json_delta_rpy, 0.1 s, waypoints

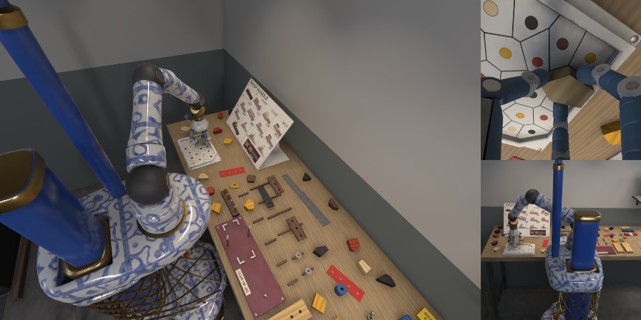R 336 460 31, 2 0 -100, 100 -1 2, 36, tips 0 -23 146, 24 13 146, -25 14 147. Base. Camera 116 -417 842, 32 60 -74, 90 -43 4

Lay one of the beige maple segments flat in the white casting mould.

{"arm": {"position": {"x": 0.0, "y": 0.2, "z": 1.6}, "rotation": {"roll": -0.2, "pitch": -0.4, "yaw": 0.0}, "grip": 0.27, "thumb": {"thumb_x": 0.0, "thumb_y": -1.9, "thumb_z": 0.0}, "index": {"index_x": 0.9, "index_y": 1.0, "index_z": 0.0}, "middle": {"middle_x": -0.9, "middle_y": 1.0, "middle_z": 0.0}}, "base": {"forward": 0.1, "left": -0.7, "turn_left": 0.0}}
